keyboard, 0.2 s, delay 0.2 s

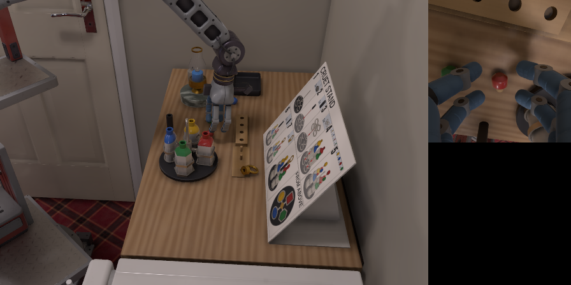R 9 778 1068, -12 99 -2, 18 1 -98, 36, tips 18 -26 146, 18 26 147, -18 26 146, -18 -26 147. Base. Camera 827, 0 62 78, 100 0 0

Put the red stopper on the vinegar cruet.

> f4
